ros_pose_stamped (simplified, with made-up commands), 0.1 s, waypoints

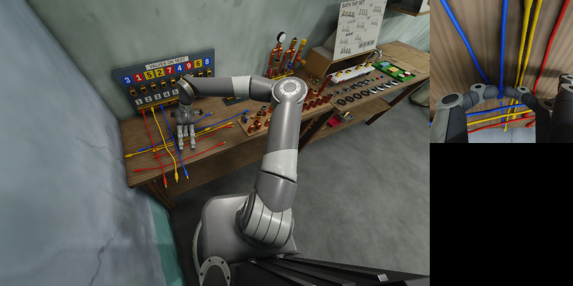R 550 274 19, -13 28 -95, -96 -27 5, 7, tips 0 -17 157, 30 118 163, 0 13 159, -30 114 166. Base. Camera 11 149 692, 56 -6 -83, -11 -99 0
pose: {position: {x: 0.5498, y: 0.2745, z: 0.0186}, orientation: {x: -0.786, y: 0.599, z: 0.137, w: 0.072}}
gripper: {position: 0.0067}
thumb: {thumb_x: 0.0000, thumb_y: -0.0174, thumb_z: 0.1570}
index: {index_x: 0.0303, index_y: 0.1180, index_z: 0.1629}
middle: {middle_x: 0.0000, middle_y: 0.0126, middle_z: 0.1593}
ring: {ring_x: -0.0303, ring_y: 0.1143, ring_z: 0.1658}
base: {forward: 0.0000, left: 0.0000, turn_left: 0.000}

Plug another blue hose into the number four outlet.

pose: {position: {x: 0.5645, y: 0.2772, z: 0.0992}, orientation: {x: -0.732, y: 0.640, z: 0.204, w: 0.118}}
gripper: {position: 0.0000}
thumb: {thumb_x: 0.0000, thumb_y: -0.0067, thumb_z: 0.1515}
index: {index_x: 0.0303, index_y: 0.1054, index_z: 0.1713}
middle: {middle_x: 0.0000, middle_y: -0.0068, middle_z: 0.1477}
ring: {ring_x: -0.0303, ring_y: 0.1089, ring_z: 0.1699}
